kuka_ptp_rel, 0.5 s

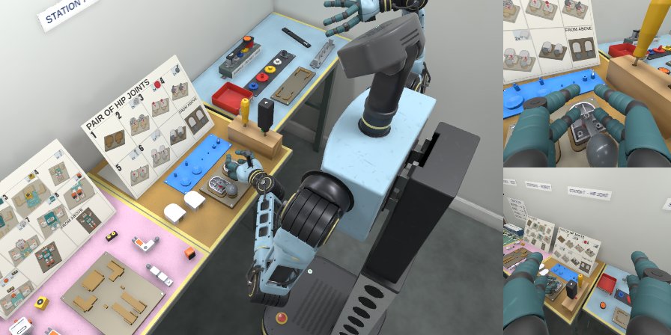R joints -3 52 75 141 -72 90 -89, 328 -328 520, 84 45 -29, 49 -87 7, 112, tips 19 -66 131, 19 66 131, -19 66 131, -19 -66 131. L joints 6 19 -59 105 -43 -41 154, 459 -45 80, 86 -39 -34, -41 -91 0, 17, tips 19 16 131, 19 -16 131, -19 -17 131, -19 17 131. Torso joints 751. Base. Camera -69 662 1155, 34 -52 -79, -84 -55 0

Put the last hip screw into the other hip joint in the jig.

R: PTP_REL {A1 -0.03, A2 0.01, A3 -0.08, A4 -0.08, A5 -0.05, A6 -0.04, A7 -0.07}
L: PTP_REL {A1 9.70, A2 -11.55, A3 0.20, A4 -15.56, A5 2.04, A6 -0.48, A7 0.55}
L: GRIP(16.8)
